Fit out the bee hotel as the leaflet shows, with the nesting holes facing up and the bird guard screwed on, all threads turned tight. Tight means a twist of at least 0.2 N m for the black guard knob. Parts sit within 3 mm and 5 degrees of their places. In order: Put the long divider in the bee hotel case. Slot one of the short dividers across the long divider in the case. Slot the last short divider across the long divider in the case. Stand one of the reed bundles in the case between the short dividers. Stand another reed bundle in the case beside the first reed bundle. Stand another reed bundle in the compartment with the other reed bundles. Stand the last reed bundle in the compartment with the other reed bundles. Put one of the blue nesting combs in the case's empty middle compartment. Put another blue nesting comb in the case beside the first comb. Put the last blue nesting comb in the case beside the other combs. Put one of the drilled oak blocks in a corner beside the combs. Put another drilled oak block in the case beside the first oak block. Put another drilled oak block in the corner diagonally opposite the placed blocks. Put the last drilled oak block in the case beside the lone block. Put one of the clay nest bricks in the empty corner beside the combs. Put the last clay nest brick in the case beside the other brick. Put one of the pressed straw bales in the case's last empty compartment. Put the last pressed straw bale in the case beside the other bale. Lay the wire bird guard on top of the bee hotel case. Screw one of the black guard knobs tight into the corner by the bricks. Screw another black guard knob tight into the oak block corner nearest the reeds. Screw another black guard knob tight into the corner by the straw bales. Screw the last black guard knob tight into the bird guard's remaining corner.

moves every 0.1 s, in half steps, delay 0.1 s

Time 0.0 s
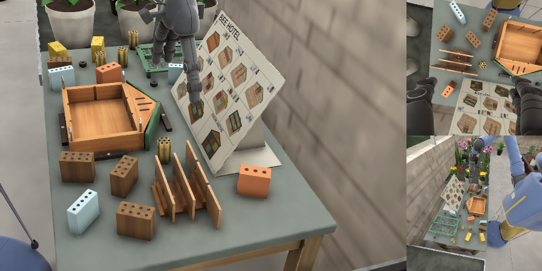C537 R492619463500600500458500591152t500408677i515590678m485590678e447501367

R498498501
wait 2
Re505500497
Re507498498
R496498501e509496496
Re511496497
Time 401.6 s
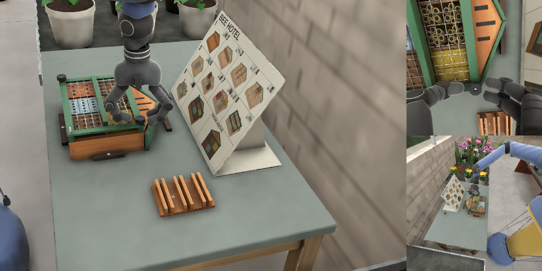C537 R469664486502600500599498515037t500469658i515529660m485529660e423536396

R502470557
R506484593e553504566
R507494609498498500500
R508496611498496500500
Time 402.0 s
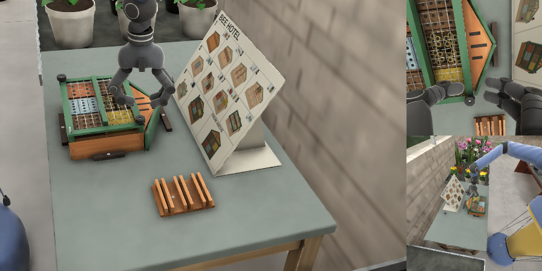C537 R470660500502600500599498515037t500469658i515529660m485529660e429535403

R507498609500494500500
R505498607500492500500e550514587
R505500607500492500500e549508594
R507500609500490500500
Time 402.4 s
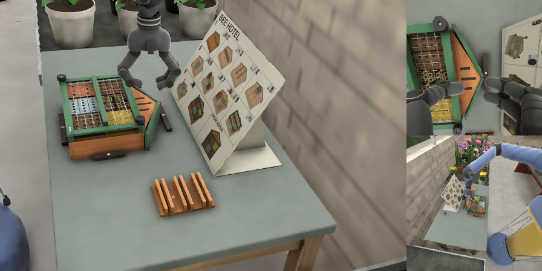C537 R472660523501600500598499520037t500469658i515529660m485529660e442538422

R508500611500488500500
R507502609500488500500
R509502609502488498500e532508600
R513500608502488498500
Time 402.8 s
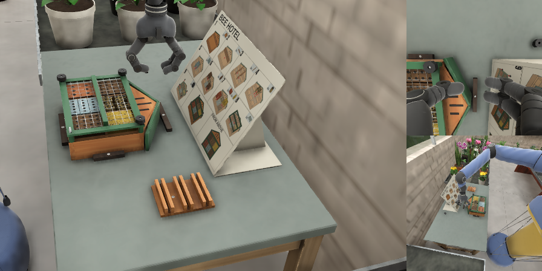C537 R474661547500600500596500528037t500469658i515529660m485529660e451540444

R522500604500490500500
R534502599500490500500
R552502591502490500500
R571504575502490498500e509504588
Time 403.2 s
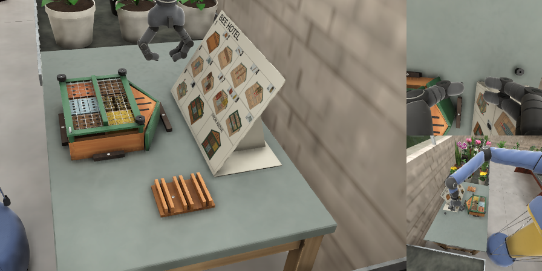C537 R480662569500600500593500536037t500469658i515529660m485529660e456542466

R587506553502490498500e508498582
R596510537502492498500
R597522524502494498500
R588536518
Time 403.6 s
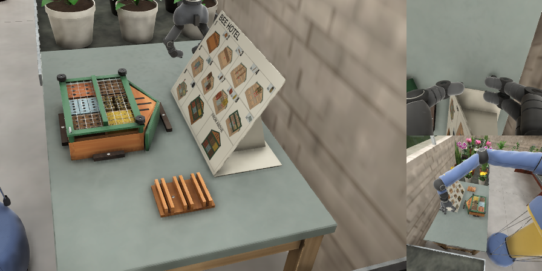C537 R499665580499600500591501542037t500469658i515529660m485529660e458542484

R562552511499496496500
R534558505
R514548499
R503532497e495520515
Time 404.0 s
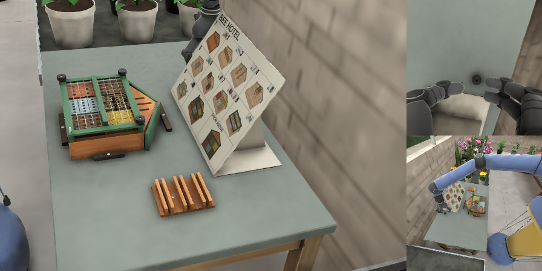C537 R511677583499600499590501544037t500469658i515529660m485529660e456548498

R497514497
hold
hold
hold
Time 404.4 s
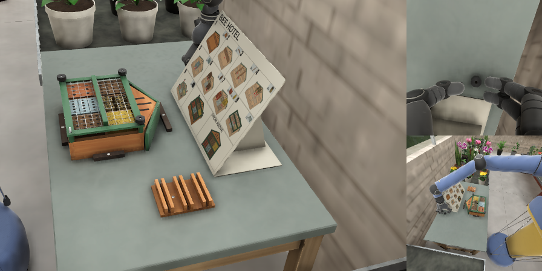C537 R511680583500600500590500544037t500469658i515529660m485529660e456550498

R498506502502502498500t500506500i500496500m500495500
R499516504501504496500
R497526505i500496501m500495500
R497526503t500503500i500496500m500495500
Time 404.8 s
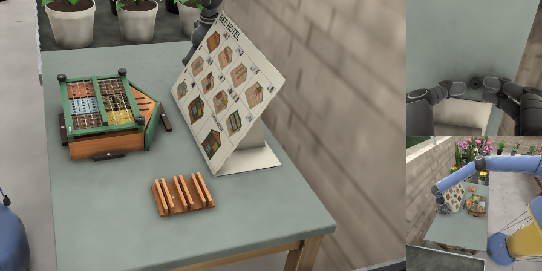C537 R512683583502600500591498542029t500474658i515525660m485525660e456551498

R498522500i500495500m500495500
R498514500t500502500i500495500m500495500
R496506501t500503500i500495500m500495500
Rt500503500i500495500m500495500
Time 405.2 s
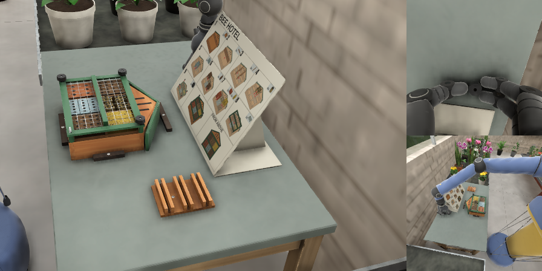C537 R512688583502600500591498542021t500477658i515520660m485520660e455555500

Rt500504500i500495500m500495500
Rt500500501i500495500m500498500
Rt500499500i500495500m500500499
Rt500505497i500496498m500495497
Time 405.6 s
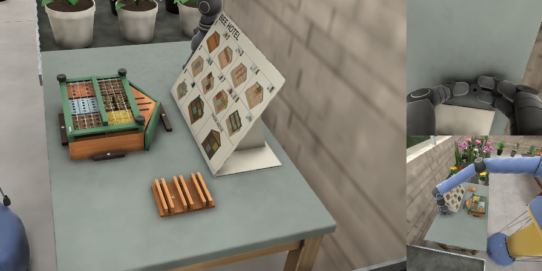C537 R512688583502600500591498542015t500478659i515516660m485516661e455555500

Rt500511493i500493495m500491495
Rt500512494m500491496
R496492501t500511495i500492496m500491497
R496474501
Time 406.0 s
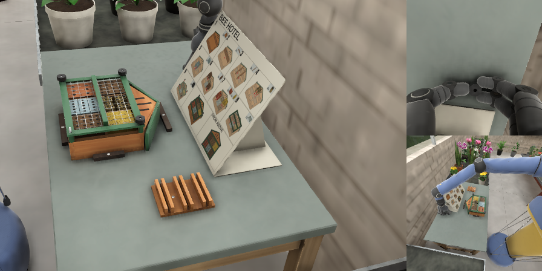C537 R512688583502600500591498542012t500481657i515515659m485515659e455555500

R498452500m500491496
R496432501500498500500i500491496e507464492
R489420498500494500500e510456488
R477418497500480500500t500510495i500490495e509452476
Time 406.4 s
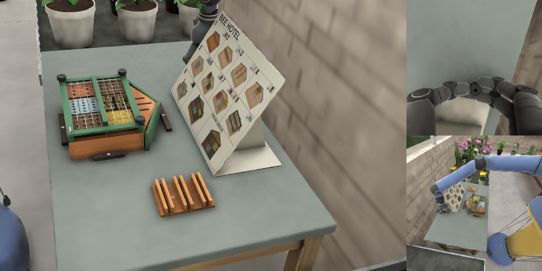C537 R511677583502600500590498543010t500481657i515515660m485513659e456550497

R458432493500464502500t500512494i500489494m500492496
R438452487500444502500t500513493i500487493m500491495
R425472484500426500500t500514493
R418486479498416500500t500514493i500485493m500489496e502470461
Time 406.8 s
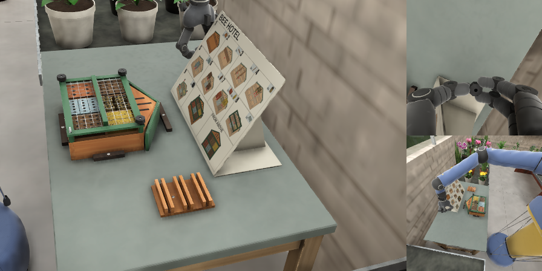C537 R502665581503600502572497570009t500482657i515515660m485512658e458540487

R415488477498410502500i500485492m500490496e500468463
R418490473501410504500e500470461
R423492464500410502500
R429494454500410502500
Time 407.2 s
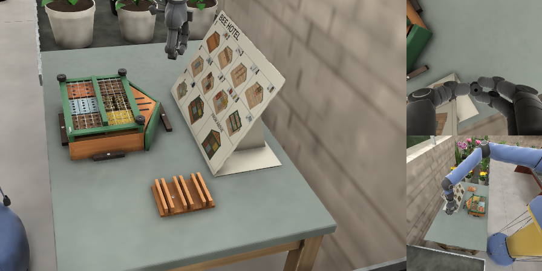C537 R485663575502600503513497599009t500482657i515515660m485511659e458532477

R435492446498410502500
R441492437498410502500e492472446
R447492434500410502500e495470448
R452494431501412504500e490472445
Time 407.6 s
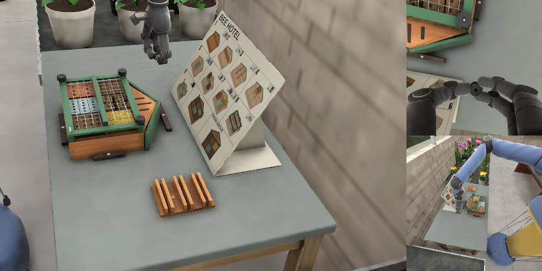C537 R471662563500600503448497585009t500482657i515515660m485511659e457526465

R456494430500412502500e488474445
R460496427498412502500e488478445
R462494426498410502500e487476448
R464494426498412502500e486478452
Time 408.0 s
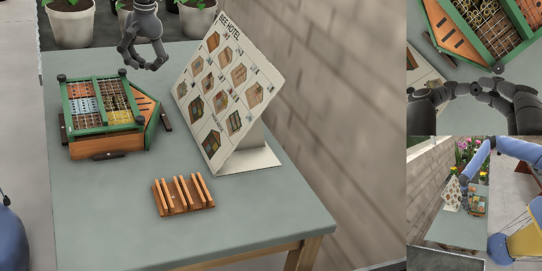C537 R463661547497600501406497534009t500482658i515515660m485512659e454520453

R459496425498410502500e483482450
R462494426500410500500e482480447
R461496425500410500500e480480447
R462494426498412500500
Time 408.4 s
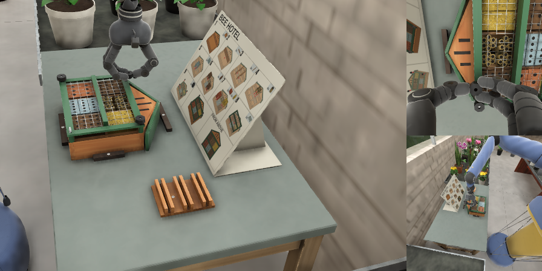C537 R455660530497600499405497468010t500482658i515515660m485513660e451515441

R460498427498412502500
R462494428498412502500e467516423
R462496426498414500500e465520424
R459496425498414500500e464508428
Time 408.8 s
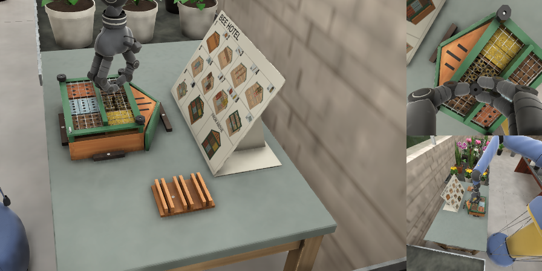C537 R447660514498600496445496417010t500482658i515515660m485513660e445513428

R462494428500412500500e463492434
R460498429500414500500
R463494432500416500500e447518417
R463496432498418500500e437542407
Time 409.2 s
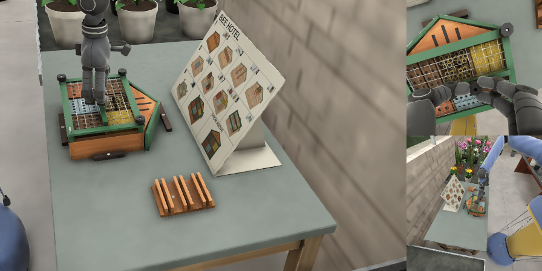C537 R440659498501600496507496400010t500482658i515515660m485513660e437513413

R462496430498420500500
R464496430500422498500e420534405
R465496432500424498500e412526406
R460496431500432500500e409526411
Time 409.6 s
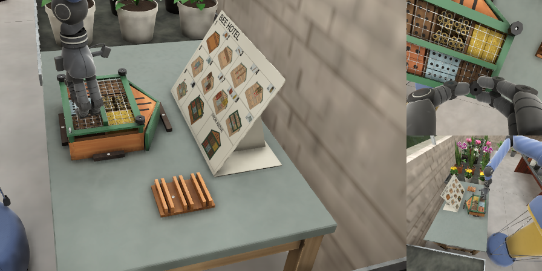C537 R433659482504600497562495421010t500482658i515515660m485513660e422520393

R463496432500448500500e402528417
R470504445500468500500e417530430
R482510463498484500500e450518460
R493516487e483510487
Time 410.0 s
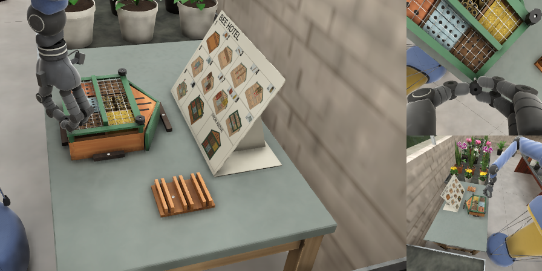C537 R427659469505600498584495446010t500482658i515515660m485514660e403526376

R495510497e494504493
Re494504493
hold
R498492500502500498500
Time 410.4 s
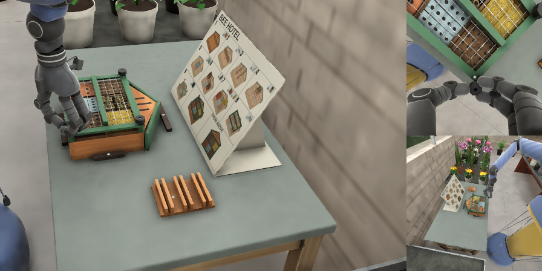C537 R426662468505600497585495447010t500482658i515515660m485514660e402528375

R496496501
hold
R499498504
R502500508i500484491
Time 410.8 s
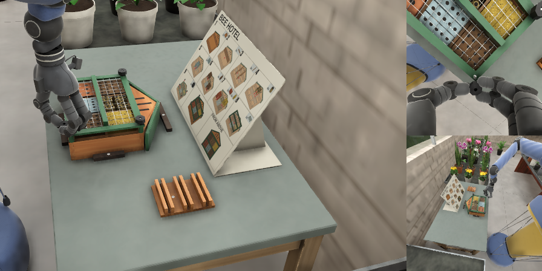C537 R426661468505600498585494447010t500482658i515515660m485514660e401528374

R504504509500500502500
R504504507
R502504508t500513493i500486492
R500504508t500511495i500488493m500491495
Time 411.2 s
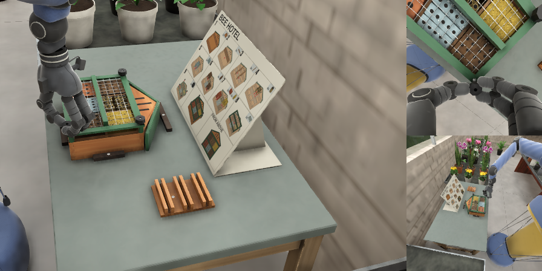C537 R427662469504600498585495447010t500482658i515515660m485513660e403528376

R496496501t500512495i500487493m500489495
Rt500513494i500486493m500489495
Rt500514493
Ri500487493
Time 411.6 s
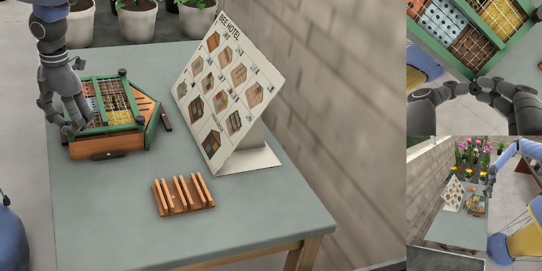C537 R427662469504600498585495447011t500481659i515514659m485513660e403528376

hold
R498498500
Rt500512493i500488494m500490495
R498496500t500511495i500489495m500492496
R498494502
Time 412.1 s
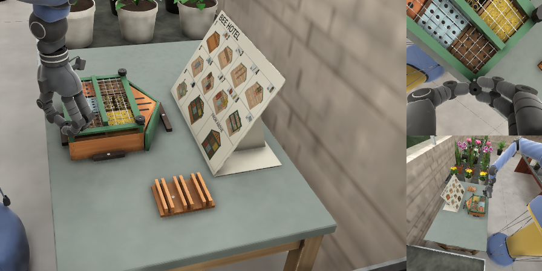C537 R427662469504600498585495447011t500481659i515514659m485513660e403528376

R499494506
R502496510498500500500t500511494i500489494
R503496512
R502498508
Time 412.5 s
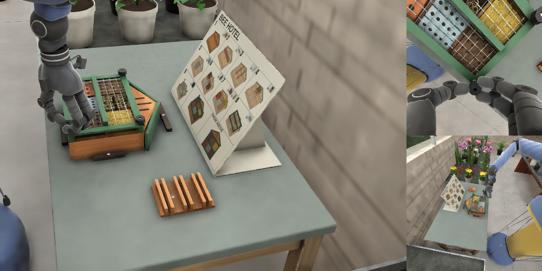C537 R428662470504600498585495447011t500481659i515515660m485513660e404528377

R498500502
R496502499
R496504499
R498508500t500513493i500488493m500490495
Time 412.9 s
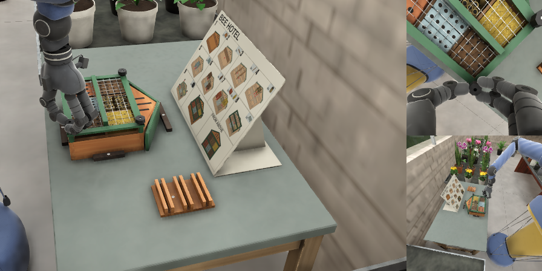C537 R428662471504600498585495447011t500481659i515515659m485513660e405528378

R498496500t500514492i500487493m500489494
Ri500486493
hold
hold
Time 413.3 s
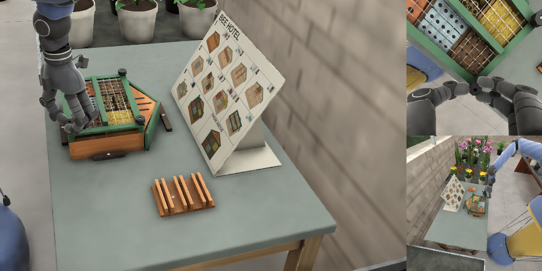C537 R429662471504600498585495447010t500481658i515515659m485513660e405528378

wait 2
Rt500513494i500488494m500490496
R496498501t500511495i500489495m500492496
R496500501
R498502500
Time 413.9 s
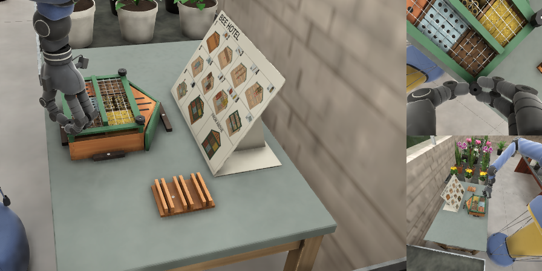C537 R428662471504600498585495447011t500481658i515515659m485513660e405528378

Rt500512493i500488494m500490495
R496500501t500514493i500487493m500489495
R498498500t500515491i500486492m500488494
R498496500t500515492
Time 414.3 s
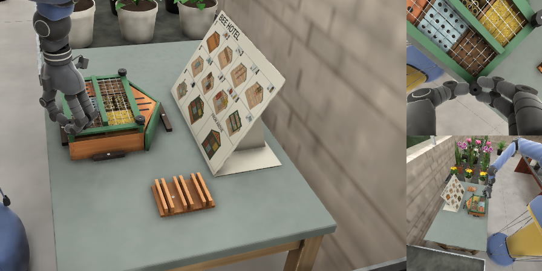C537 R428662471504600498585495447011t500481658i515515659m485513660e405528378

hold
R496494501t500512494i500488494m500491495
Rt500511495i500489495m500492496
R496496501
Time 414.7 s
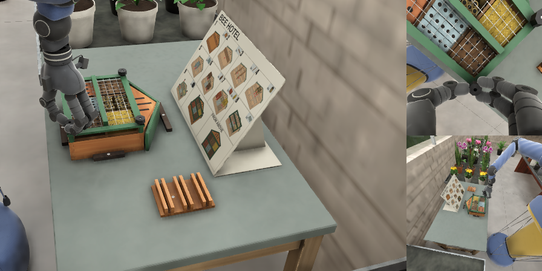C537 R429662471504600498585495447011t500481658i515515659m485513660e405528378

R496498501
R496500501
hold
R498500500
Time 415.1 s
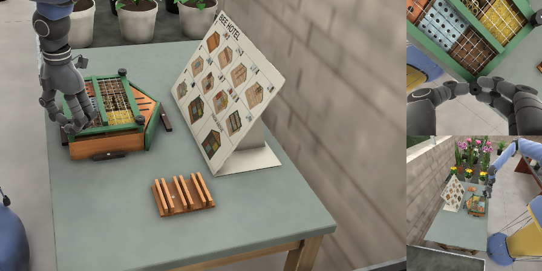C537 R428662471504600498585495447011t500481659i515515660m485513660e405528378

Rt500511494
R497500503t500512494m500491496
Rt500513493i500487493m500490495
R498498502t500515492i500486493m500488495
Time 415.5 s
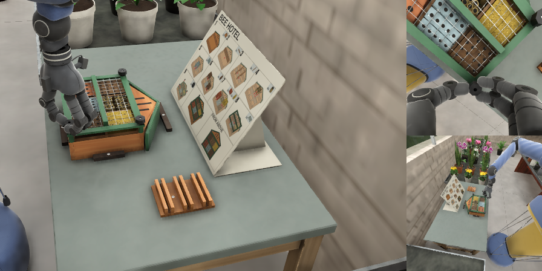C537 R428662471504600498585495447011t500481658i515515660m485513660e405528378

R498496502t500513493i500487493m500490495
Rt500515492i500486493m500488495
R497500503t500516491i500486492m500488494
Rt500512494i500488494m500491496
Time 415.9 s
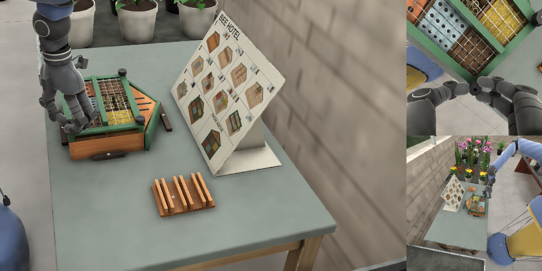C537 R428662471504600498585495447011t500481658i515515660m485513660e405528378

Ri500489494
R498500500t500513493i500488494m500490495
R501498504t500511495i500489495m500492496
R500494502
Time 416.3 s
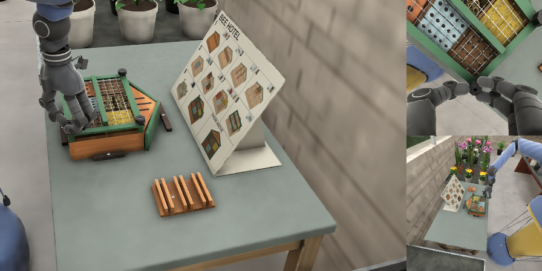C537 R428663471504600498585495447011t500481658i515515660m485513660e406528378

R498496500t500512494i500489494m500491496
Rt500514492i500487493m500490495
R498500502t500515491i500486492m500488494
R498500500t500512494i500489494m500491496
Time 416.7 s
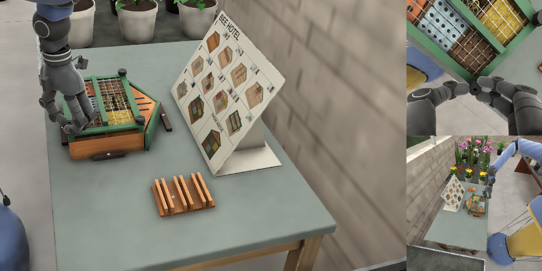C537 R428663471504600498585495447011t500481659i515515660m485513660e406528378

R498500500t500512494
R496500501t500513493i500487493m500490495
R496502501t500512493i500489493m500491495
Rt500511494i500489494m500491496
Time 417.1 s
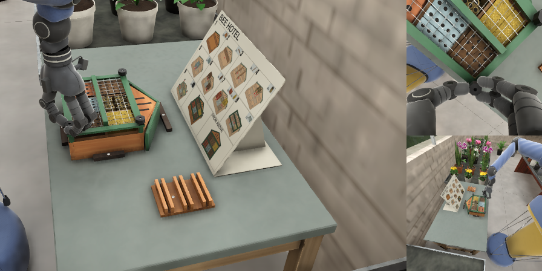C537 R428663471504600498585495447011t500481658i515515660m485513660e406528378

R498500502
R498500502
hold
R498500500t500513493i500488493m500490495
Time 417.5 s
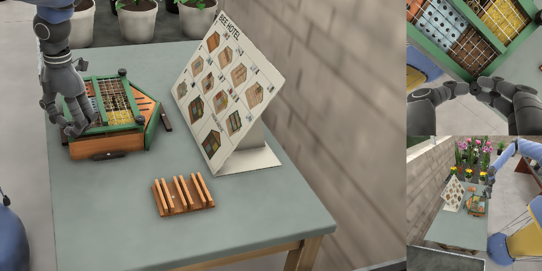C537 R428664471504600498585495447011t500481658i515515660m485513660e406529378

R498500500t500511494i500489494m500491495
R498500500
R498500500t500512494
R498500500t500514493i500488493m500490495
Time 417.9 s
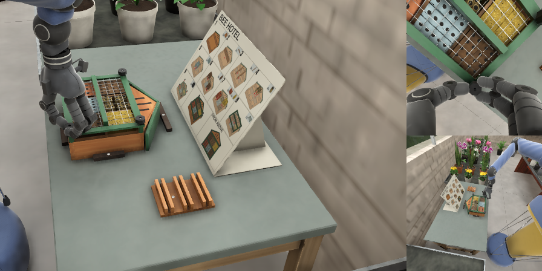C537 R428665471504600498585495447011t500481658i515515660m485513660e406529378

R496502501t500515491i500486492m500489494
Rt500516491m500488494
R498502500
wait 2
R496500501498500498500
hold
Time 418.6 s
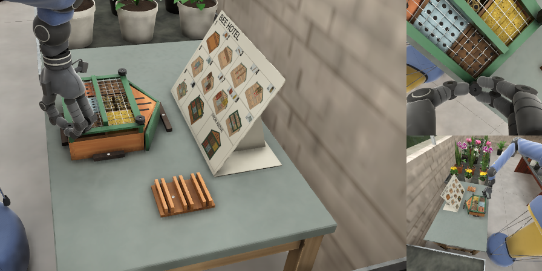C537 R428665471504600497585495447010t500481658i515514659m485513660e406529378

R498498500500500500500
hold
hold
hold
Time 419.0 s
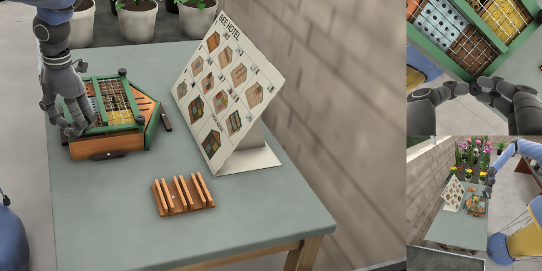C537 R428665471505600497585494447010t500481658i515514659m485513660e406529379

hold
R498498500500520500500
R496498501500542500500t500513494i500488494m500490496
R497498503500564500500t500512494i500489494m500492496
R497498503502582498500t500510495i500490495m500492497
